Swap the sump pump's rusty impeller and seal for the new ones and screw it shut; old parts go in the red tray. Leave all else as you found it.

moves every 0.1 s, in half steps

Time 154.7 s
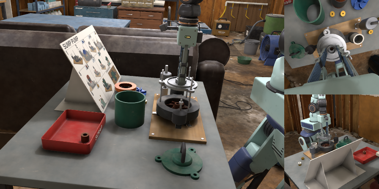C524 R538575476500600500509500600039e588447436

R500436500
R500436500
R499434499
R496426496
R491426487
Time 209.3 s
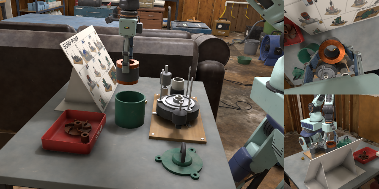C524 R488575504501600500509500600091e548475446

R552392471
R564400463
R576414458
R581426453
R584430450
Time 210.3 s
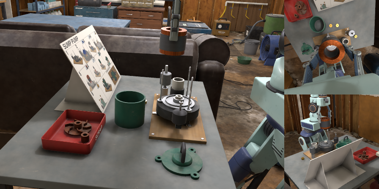C524 R529539481500600501509499600091e604444441

R548534470
R532566479
R516590488
R503596494500500500500
R500596500e409516450
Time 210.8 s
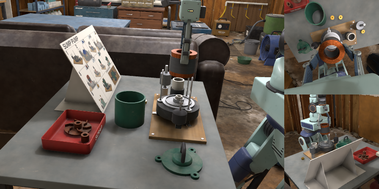C524 R537560476500600499509501600091e603444441

R501588501e406522456
R499562501e430520477
R500540500e455516492
R500520500e476512497
R501512499e486510502
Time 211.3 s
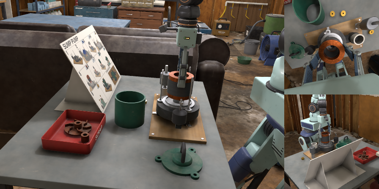C524 R537579476500600499509501600091e585448434

Re494504503
hold
hold
hold
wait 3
R500492500
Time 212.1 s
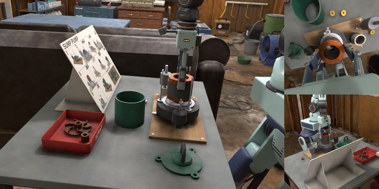C524 R537580476500600500509500600091e584449434

R501496499
R503500500
R503500500
R501500501
R500502500
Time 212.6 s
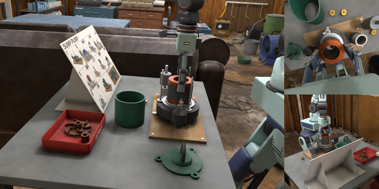C524 R537583476500600500509500600091e582449434

R500502500
R500502500
hold
hold
R501502499500500500525
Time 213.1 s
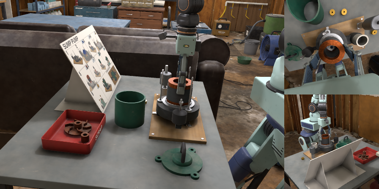C524 R537585476500600500509500600091e580450434

hold
hold
hold
hold
R501482499
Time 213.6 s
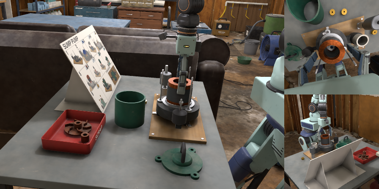C524 R538585476500600500509500600116e580450434

R500454500
R500436508
R498434518500500500460
R494452538500500500460
R489474562500500500460
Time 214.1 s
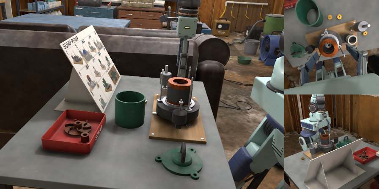C524 R536570482499600500509500600104e590446436

R485492581499500499460
R482504593500500500460
R483510600501500499460
R483510600501500499464
R481510595
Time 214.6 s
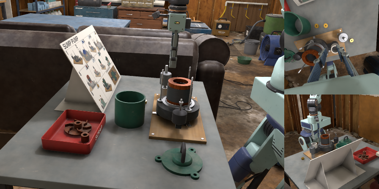C524 R531571507501600499509501600034e573454444

R483508588e449536542
R487506569
R492504548
R495502527
R498500510
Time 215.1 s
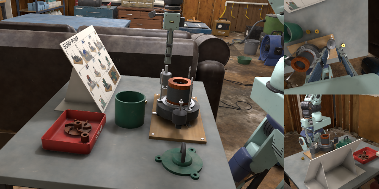C524 R528573521500600500509500600033e563461453

hold
hold
hold
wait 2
R499518499
R499536499
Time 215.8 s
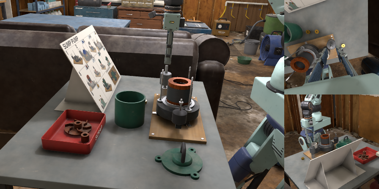C524 R529574521500600500509500600033e563461453

R497540500
R497532500
R499522499
R500514500
hold
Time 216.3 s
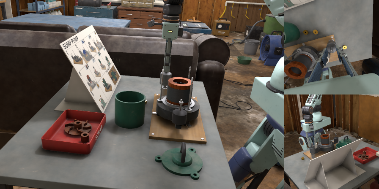C524 R528582521500600500509500600033e560464455

hold
R501500499500500500473
hold
R500500500
hold
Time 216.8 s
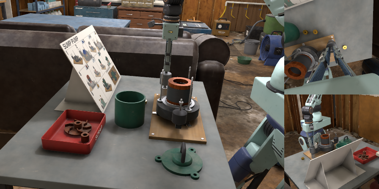C524 R528582521500600500509500600011e560464455

hold
hold
hold
hold
R500484500
R500466500
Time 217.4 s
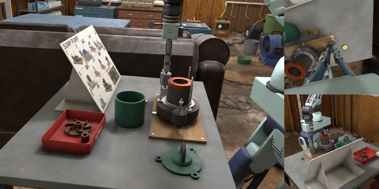C524 R528582521501600500509500600011e560464454

R500446500
R500430500e524480481
R499412499
R502400496
R505396485
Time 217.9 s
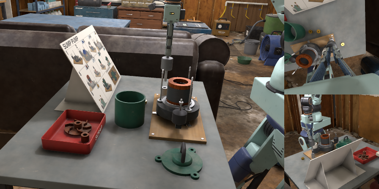C524 R528562520501600500509500600011e568458450

R507402469
R509418448
R513430428
R518452413499500501500
R519470405
